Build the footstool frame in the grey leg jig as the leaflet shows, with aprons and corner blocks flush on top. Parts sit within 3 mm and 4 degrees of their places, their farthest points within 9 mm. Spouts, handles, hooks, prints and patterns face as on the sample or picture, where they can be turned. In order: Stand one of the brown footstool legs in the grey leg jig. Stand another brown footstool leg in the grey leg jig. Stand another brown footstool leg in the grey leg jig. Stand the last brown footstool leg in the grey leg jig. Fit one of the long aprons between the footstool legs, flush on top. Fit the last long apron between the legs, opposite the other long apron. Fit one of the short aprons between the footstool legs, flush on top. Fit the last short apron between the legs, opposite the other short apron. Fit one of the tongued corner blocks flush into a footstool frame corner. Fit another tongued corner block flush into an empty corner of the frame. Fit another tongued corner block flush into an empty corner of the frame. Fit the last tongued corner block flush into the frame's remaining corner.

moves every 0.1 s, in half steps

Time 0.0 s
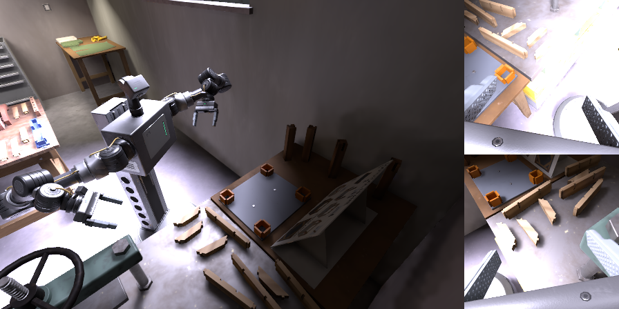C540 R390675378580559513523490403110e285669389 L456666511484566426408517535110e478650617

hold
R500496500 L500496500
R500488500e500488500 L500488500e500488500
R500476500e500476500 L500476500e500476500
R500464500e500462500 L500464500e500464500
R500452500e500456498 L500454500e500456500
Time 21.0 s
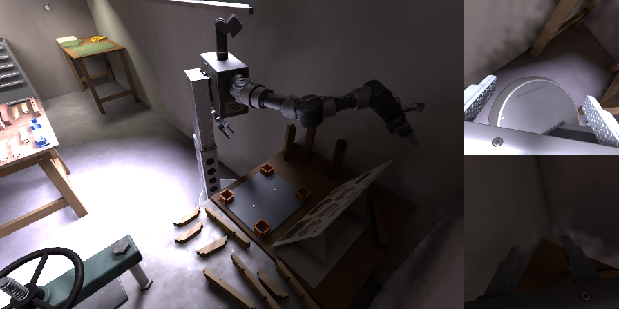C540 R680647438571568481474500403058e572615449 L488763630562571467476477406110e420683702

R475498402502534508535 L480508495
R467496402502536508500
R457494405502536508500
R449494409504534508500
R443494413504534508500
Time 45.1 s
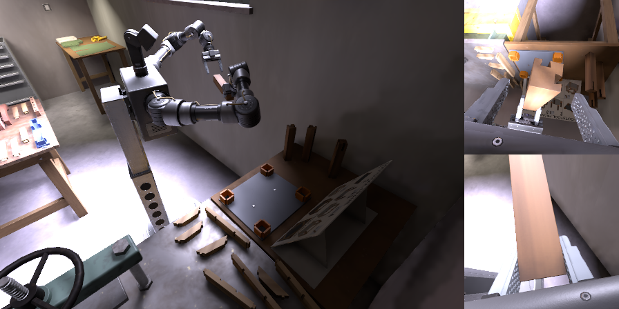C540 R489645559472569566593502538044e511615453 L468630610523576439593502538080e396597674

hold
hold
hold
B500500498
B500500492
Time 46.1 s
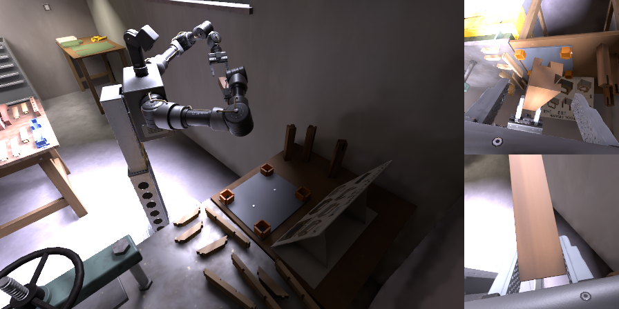C540 R492645543481569570597502525044e502615438 L479630597515576437597502525080e413597671

B500500439
B500500433
L500498498 B500500428
R500500496 B500500424
B500500420
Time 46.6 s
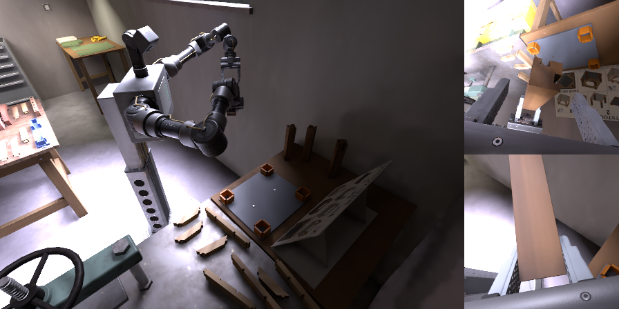C540 R494645512499569572600502499044e477615409 L495630567498576435600502499080e449597656

L498500498 B500500418
R498498500500500500500 B500500417
B500500416
B500500419
B500500420
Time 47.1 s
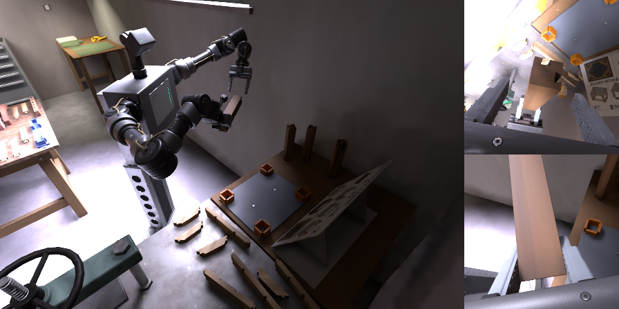C540 R484645476521569569595502469044e437615383 L502630529478576439595502469080e485597627

B500500424
B500500429
B500500435
B500500442
B500500448
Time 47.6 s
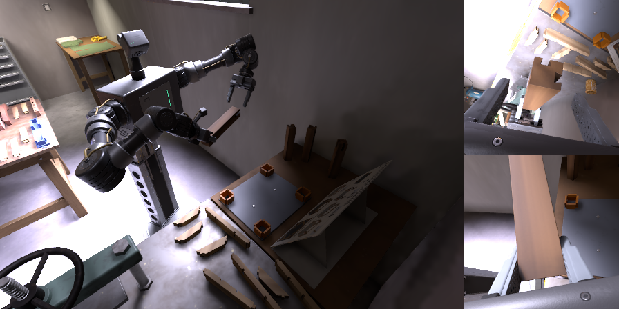C540 R469645451537569562585502447044e400615372 L499630497464576446585502447080e508597596

R500498504 B500500457
L500500504 B500500465
B500500475
B500500485
R502498504 L502498504
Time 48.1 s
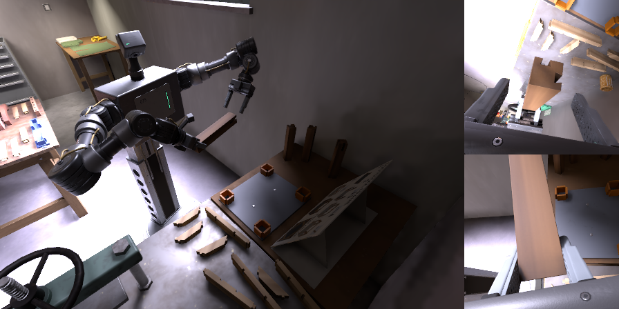C540 R461645442543569558579502438044e382615370 L496630485459576450579502439080e515597580

hold
L502500504
hold
hold
hold
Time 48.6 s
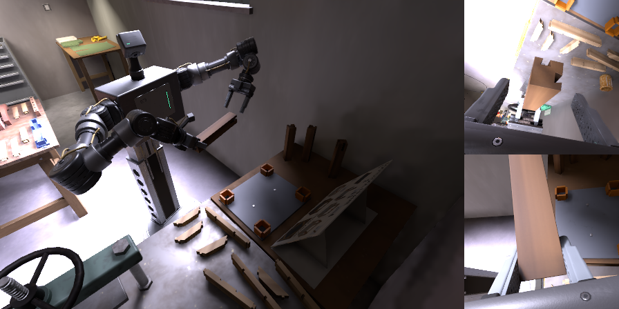C540 R462645442543569558579502439044e382615370 L496630486459576450579502439080e515597580

hold
hold
hold
L495512488
L487526475500502500500
L478540465502504500500
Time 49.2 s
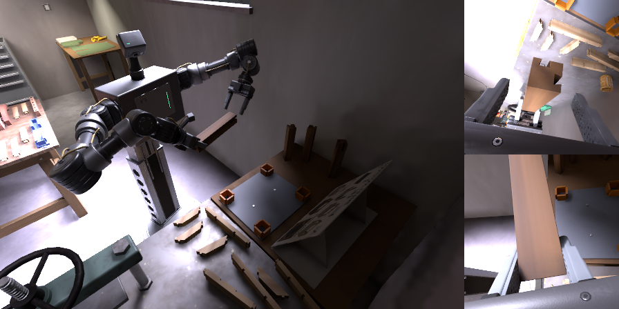C540 R462645442543569558579502439044e382615370 L495632484459576450579502438080e516599578

L476546463
L472548466502502500500
L475544473
L479534481
L485526487
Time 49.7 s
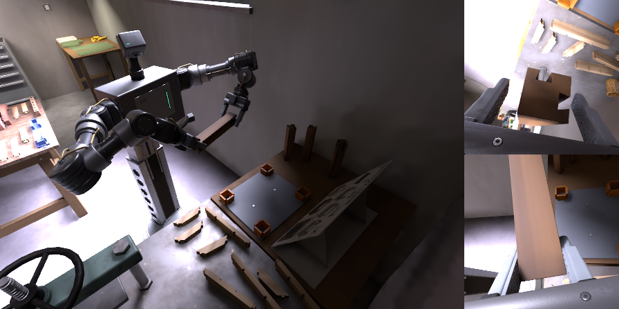C540 R462645442543569558579502439044e382615370 L489643476458577452578503437080e518604571

L492514492
L496504496
hold
L500498502500500500460
L500500502500500500460
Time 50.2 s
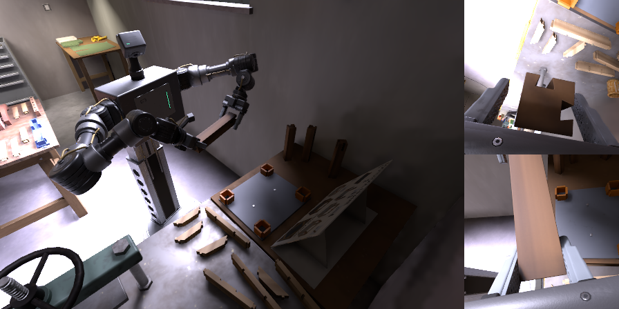C540 R462645442543569558579502439044e382615370 L488645475458577451578503437080e518605570

L500500500500500500460
L500500500500500500460
L500500500500500500460
L498500500500500500460
L498500500500500500490
L498500502500500500490
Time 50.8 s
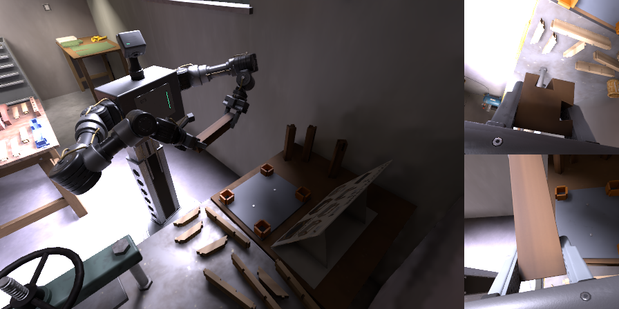C540 R462645442543569558579502439044e382615370 L488645475458577451578503437044e518606570

L500500500500500500490
hold
hold
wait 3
R500500502500500500526
hold
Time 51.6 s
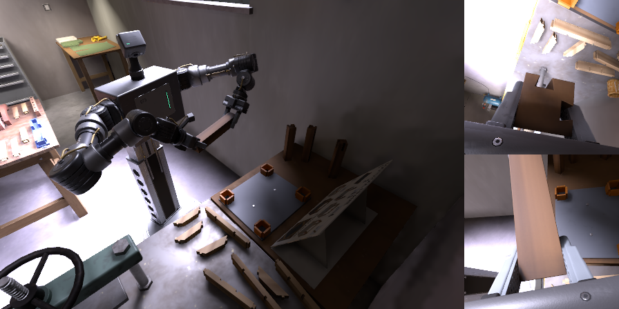C540 R462645442543570557579502438048e382615370 L488645475458576451578503437044e518606570

R500500500
hold
hold
hold
R496494498
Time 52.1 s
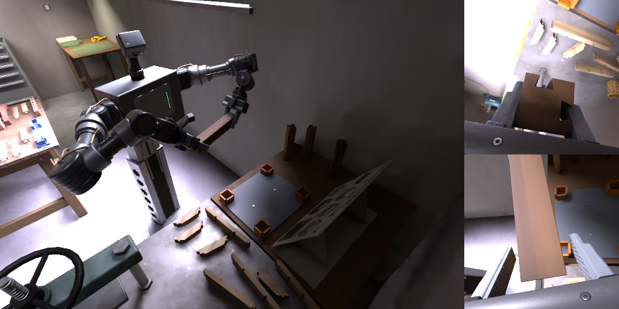C540 R462645442543570558579502438070e382615370 L488645475458577452578503437044e518605570

R492488492
R485476483
R479468473
R474460468
R474458466
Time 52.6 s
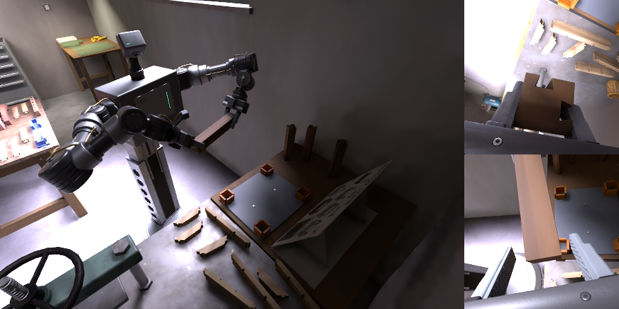C540 R457638437543569558579502438070e377612369 L488645475458577452578503437044e518605570

R476462469
R481470475 L500498502
R489480485
R494490494
hold
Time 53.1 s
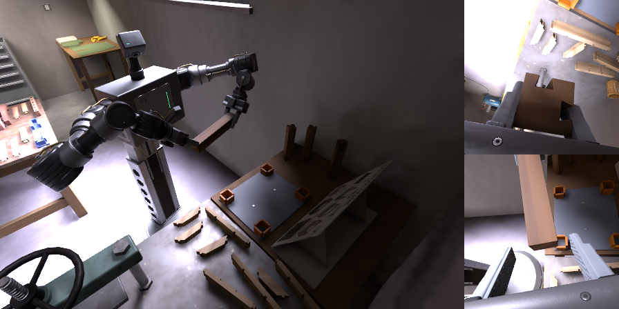C540 R454633432543570558579502438070e372609368 L488645475458577452578503437044e518605570

hold
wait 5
R501498486500504500500 L512508509502504498500
R502494468498510500500 L523516515504510496500
R505490448498520500500 L529522520508518492500
R508488436498528500500 L529522522513524487500e491458479
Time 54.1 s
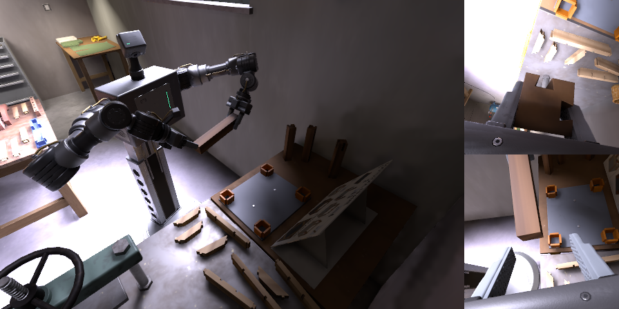C540 R455632425548570553573502432070e369608368 L493648478457580459572503431044e518604569

R508488426498534502500 L531522522517528483500e484432469
R506486420496536502500 L533522524517530479500e478424465
R507484418496538502500 L535522524515532479500e476430461
R508486420496538502500e474478501 L535524524513532479500e474436461
R508486426496534502500e474470503 L537524524513532477500e474446461
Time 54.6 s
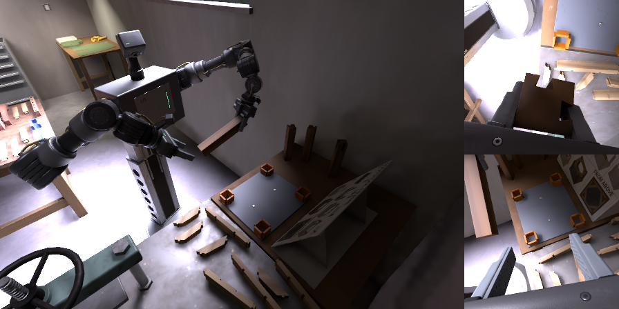C540 R457628406560572535549501413070e362605367 L501654483464591481552503415044e512588560

R506488436496530502500e480474503 L537524524511530477500e474452462
R505490448498522502500e488484503 L537522524511532477500e474456464
R502492462498514502500e492486502 L537522522509532476500e478464469
R501496478e494490502 L537522522507532474500
L539522522507532474500
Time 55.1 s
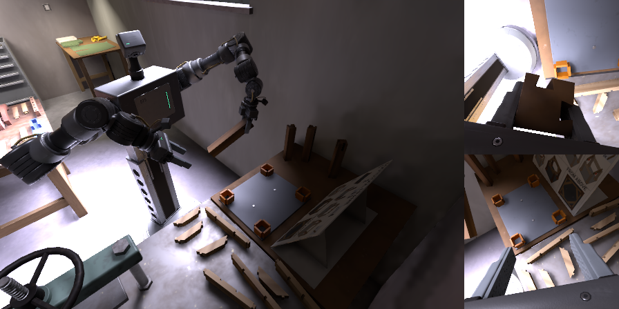C540 R458627396563573525537500407070e359601368 L510660489482598497527502404044e507578552

L539522522505532474500
L539520520503532474500
L537520520501530474500
L537520518501532474500
L537520518499532474500
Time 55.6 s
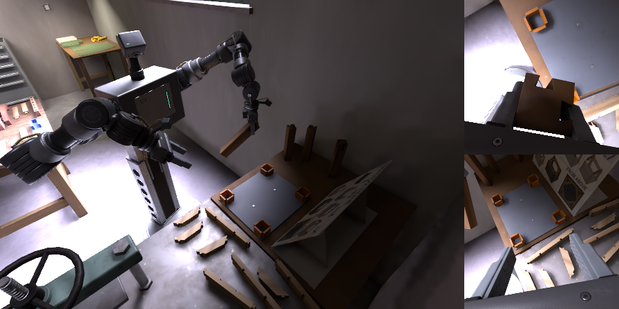C540 R458627396563573525537500407070e359601368 L520666494505600502501502400044e505576550

L539520516499532474500
L539520516497532474500
L539520514495532476500
L537518516493532476500
L535518516493532476500e520526545
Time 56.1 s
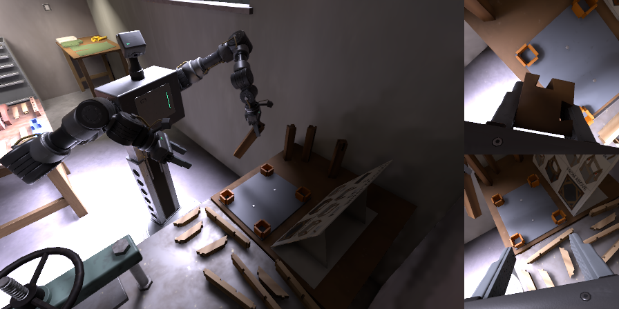C540 R458627396563573525537500407070e359601368 L529671497527596494474501404044e507577556

L537518514491532475500e525538551
R500498500500502500500 L537520514489532477500e525540557
L537520512487532477500e522540565
L533520512487532477500e522552573
L531518512487532477500e520560579
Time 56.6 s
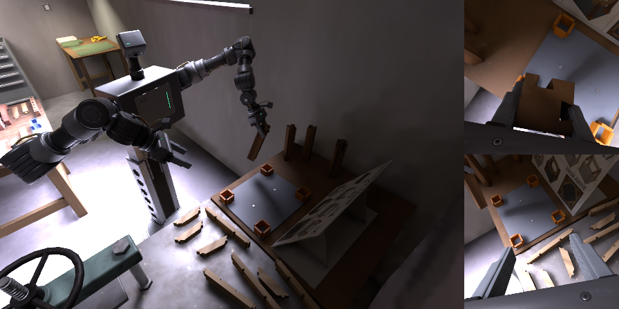C540 R458627396563573525536500407070e359601368 L538676500542588476449501414044e513587570

L531520512485532479500e513560583
R500500502 L530522508483532479500
L528524508483532481500
L524526507483530483500
L520528507485526487500
